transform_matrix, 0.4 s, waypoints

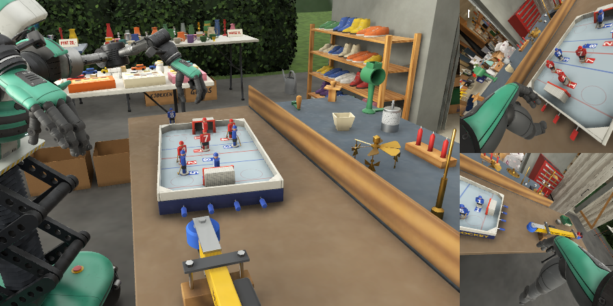R 457 -404 228, 0 0 -100, 97 -25 -1, 96, tips 15 -12 123, 21 106 124, 4 106 125, -13 107 122, -28 104 102. L 575 228 136, 1 0 -100, -98 20 -1, 36, tips 15 -21 124, 23 -71 125, 6 -72 125, -10 -40 66, -22 -39 59. Base. Camera 834 -1010 468, -10 91 -39, 100 9 -3
right matrix: 0.251 0.968 -0.005 0.457 0.968 -0.251 0.003 -0.404 0.002 -0.005 -1.000 0.228; gripper: 0.096; thumb: 0.015 -0.012 0.123; index: 0.021 0.106 0.124; middle: 0.004 0.106 0.125; ring: -0.013 0.107 0.122; little: -0.028 0.104 0.102
left matrix: -0.199 -0.980 0.006 0.575 -0.980 0.199 -0.002 0.228 0.001 -0.007 -1.000 0.136; gripper: 0.036; thumb: 0.015 -0.021 0.124; index: 0.023 -0.071 0.125; middle: 0.006 -0.072 0.125; ring: -0.010 -0.040 0.066; little: -0.022 -0.039 0.059
base: 0.000 0.000 0.000

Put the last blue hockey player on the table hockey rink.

right matrix: 0.251 0.968 -0.005 0.457 0.968 -0.251 0.002 -0.404 0.001 -0.005 -1.000 0.227
left matrix: -0.556 -0.831 0.000 0.527 -0.831 0.556 -0.004 0.288 0.004 -0.002 -1.000 0.125; gripper: 0.027; thumb: 0.015 -0.029 0.123; index: 0.023 -0.067 0.124; middle: 0.006 -0.067 0.124; ring: -0.010 -0.040 0.065; little: -0.021 -0.039 0.058
